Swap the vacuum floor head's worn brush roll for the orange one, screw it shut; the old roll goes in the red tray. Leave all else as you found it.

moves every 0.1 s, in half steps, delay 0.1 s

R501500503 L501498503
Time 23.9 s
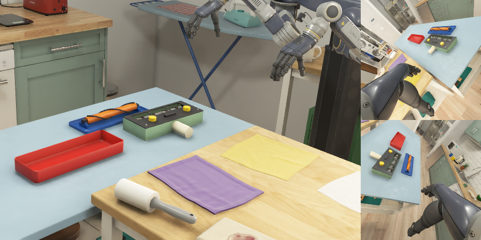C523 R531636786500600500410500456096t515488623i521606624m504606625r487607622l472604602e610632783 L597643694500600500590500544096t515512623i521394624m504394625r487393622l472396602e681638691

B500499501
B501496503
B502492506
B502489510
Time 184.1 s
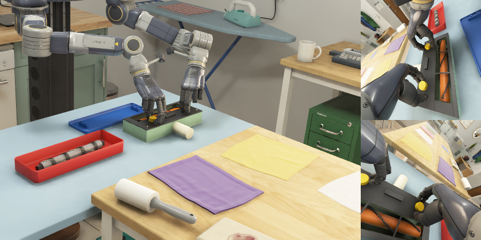C523 R488681675499600500570501429031t515524624i524570626m506570625r490541560l478540554e392624679 L516681705501600501511499599031t514476624i524430625m506429626r490459560l478460554e512651804

R498500499501418498500r500500502l500500502 L499500502498416499500i500501500r500500502l500500502
R498498499499422497500r500500502l500500502 L499498502500420500500r500500502
R498500499498422499500 L499498502500422500500r500500502
R497500501500422500500r500499501 L500498500500420500500r500500502l501500501
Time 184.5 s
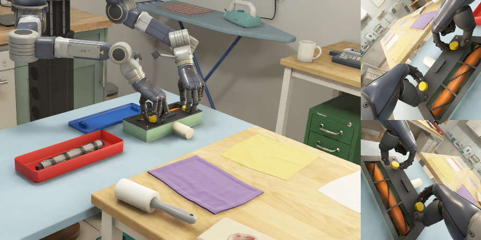C523 R488681675500600500599500484031t515524624i524570626m506570625r490541564l478539558e384630677 L515681705500600500449500586031t514476624i524430625m506429626r490459564l478460558e511653803

R499500502500416500500r500499501e542528512 L500498500500416500500e480482438
R499498502498412499500 L499498502500414500500r500501501e477472431
R499496502498412499500 L499498502500414500500l500501501
R498500503500416500500 L499498502500416500500e462474426
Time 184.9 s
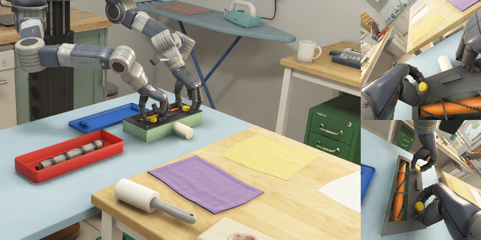C523 R488681675500600500590500544031t515524624i524570626m506570625r490540566l478539559e391636680 L515681704500600500409500541031t514476624i524431625m506429626r490459566l479460559e507649791

R498500503500442500500i500499500 L496500502500442500500
R498498503498476499500 L498498503501476498500
hold
L499498502500500500500
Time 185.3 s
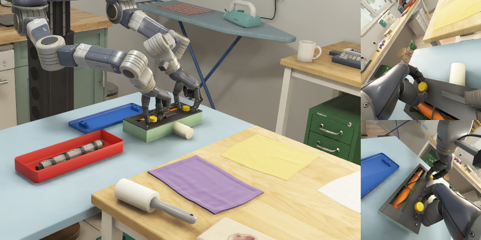C523 R488681675500600501564499577031t515524624i524570626m506570625r490540566l478539559e405634685 L515681704500600500400500499031t514476624i524431625m506429626r490460566l479461560e501646780

hold
R499500502500500500500
L499498502
R499498502t500505500i500494500m500495500 Lt501495500i500505500m500506500
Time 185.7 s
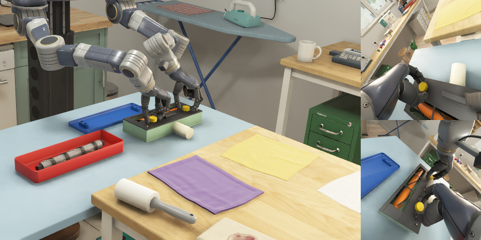C523 R488681675500600500564500577030t515524624i524569626m506570625r490540566l478539559e405634685 L515681704500600500400500499031t514476624i524431625m506429626r490460566l479461560e501646780

R499496502500502500500 L497498501
R499496502t500505500i500494500m500495500 L498500499500502500500i500505500m500506500
R499498502500502500500t500505500i500493500m500495500 L500500500500504500500t500496500i500505500m500506500
R499498502500504500500t500499500i500498500m500495500 Lt500501500i500506500m500501499
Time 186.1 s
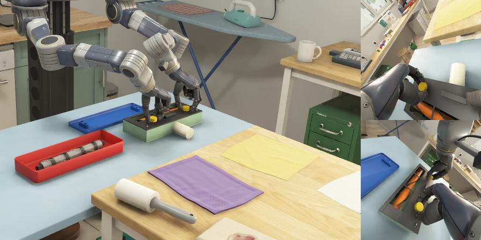C523 R488681675500600500564499576022t515528625i524564626m506565625r490540566l478539559e405634685 L515681704500600501400500500022t515472624i524435626m506435626r490460566l479461560e501646780

Rt500502499i500497499m500499500 L499500502500504500500i500506500m500500499
R497500501500506500500t500509497i499496498m500498498r500500499l501500499 L498500503500506500500t501495499i499502499m500503499
R497500501500510500500t501515496i499493498m500496498r500500497l501500497 L498500503500510500500t501488497i499503498m500506498r500500497l501500498
R499498502500520500500t501516495i498492497m500494497 L496498502500520500500t501489498
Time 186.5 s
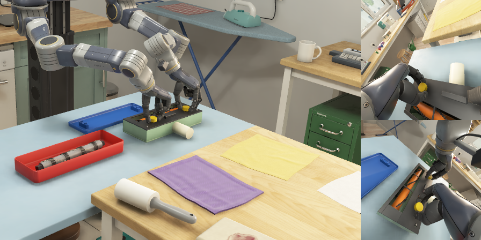C523 R488681675500600501567499574020t515528624i524563626m506564625r490540565l478539559e404635684 L516681704500600500400500503021t515473624i524438626m506436625r490460566l479461560e502646781

R498498503497542501500t502515496i498491497r500500497 L499498502500540500500t500490497i499504498r500500497l501499497
R498498503497562501500t502514496r500500497l501500498e435506475 L499498502500562500500i499505499m499506498r500500497l501500497
R498498503500576500500m499494498l501501498 L501498503500578500500t500490497r500500497
R498498503501584498500r500500497l500501498e441480481 L501498503499586502500i499505499r500500497l500500498e532512570
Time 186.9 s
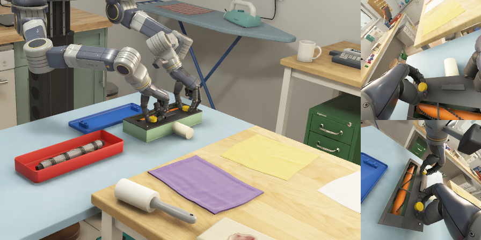C523 R488681675500600499586501552018t515530624i524563626m507564625r490540562l479539556e394636681 L515681704501600501405500532019t516471624i524437625m506437625r490460563l479461557e506648788

R498498503501584498500r500501497l500500498 L500498504499584502500t499489497r500500497l500500498
R500498504500580500500 L500498504500580500500t499487497i499506498m500506498l500500498
R500498504500578500500r500501497l500501498 L501498503500578500500t499486496i499507497r500499497l500499498
R498498503501580498500e513488501 L501500503499580502500m500507497l500499498e511498531
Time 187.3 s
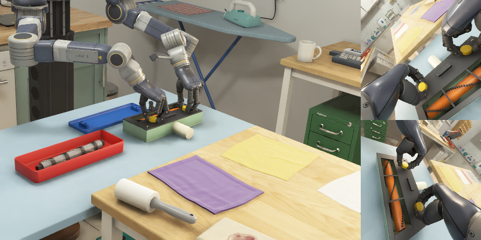C523 R488681675500600500600500493018t515530624i524563626m506564625r490541559l479540553e384630677 L515681704501600501442500582019t516471624i523437626m506438625r490460559l479461554e511651801

R498498503503582499500 L500500504499582502500t498486496i499507498e510490521
R500498504502586501500r500501499l500501499 L501498503500584500500r499499499l500499499
R500498504501590503500 L502498504500590500500
R498498506500594500500 L502498504502594501500
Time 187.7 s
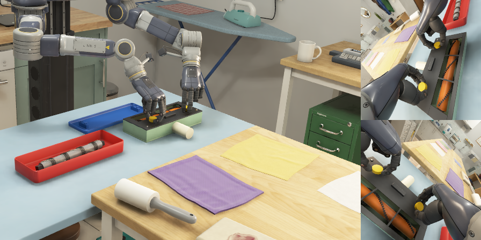C523 R488681675500600500578500438018t515530624i524563626m506564625r490541557l478541552e389626678 L515681704501600501500499600018t516471624i524438625m506438625r490459557l479460552e513650805

R498498506500598500500 L502498504502596501500r500498499l500499499
R498498503502594501500e586500540 L501498503499592502500
R498498503501582503500 L501498503499582502500t497487497
R497498505501566503500 L498498503502566501500
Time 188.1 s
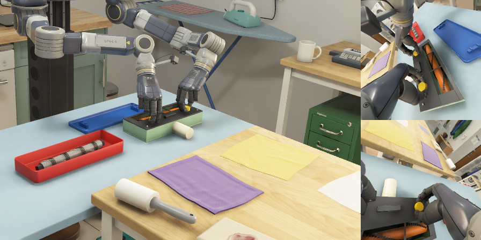C523 R488681675501600500520500402018t515530624i524563626m506564625r490542556l478542551e405625685 L516681704501600500564499577018t516470624i524437625m506438625r490457556l478458551e510645793

R497498505500538500500 L498498503502538501500
L495498504
hold
hold
